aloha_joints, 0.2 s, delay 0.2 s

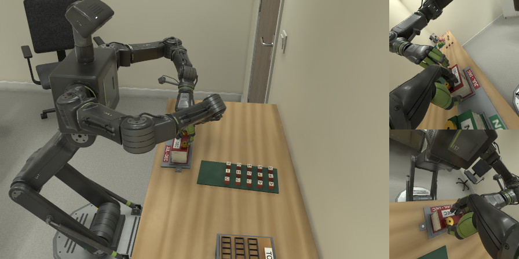R joints 101 41 -100 91 140 -87 -91, 398 -136 111, -6 6 -100, -74 67 9, 33, tips 15 23 124, 23 71 125, 6 71 125, -10 40 66, -22 39 59. L joints 87 40 -89 116 104 -40 -22, 374 -20 86, -1 -26 -97, -1 97 -26, 33, tips 15 -23 124, 24 -71 125, 6 -70 125, -10 -40 66, -21 -39 59. Torso joints 359. Base. Camera 469 -1238 880, -2 84 -55, 100 5 3
[1.510, 0.704, -1.559, 2.024, 1.819, -0.699, -0.381, 0.34, 0.015, -0.023, 0.124, 0.024, -0.071, 0.125, 0.006, -0.070, 0.125, -0.010, -0.040, 0.066, -0.021, -0.039, 0.059, 1.764, 0.720, -1.751, 1.590, 2.446, -1.518, -1.595, 0.34, 0.015, 0.023, 0.124, 0.023, 0.071, 0.125, 0.006, 0.071, 0.125, -0.010, 0.040, 0.066, -0.022, 0.039, 0.059, 0.359, 0.000, 0.000, 0.000]

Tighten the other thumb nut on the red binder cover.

[1.480, 0.703, -1.578, 2.019, 1.797, -0.678, -0.398, 0.35, 0.016, -0.023, 0.125, 0.024, -0.071, 0.125, 0.006, -0.070, 0.125, -0.010, -0.040, 0.066, -0.021, -0.039, 0.059, 1.727, 0.525, -1.760, 1.456, 2.368, -1.800, -1.994, 0.34, 0.015, 0.023, 0.124, 0.023, 0.071, 0.125, 0.006, 0.071, 0.126, -0.010, 0.040, 0.066, -0.021, 0.039, 0.059, 0.356, 0.000, 0.000, 0.000]
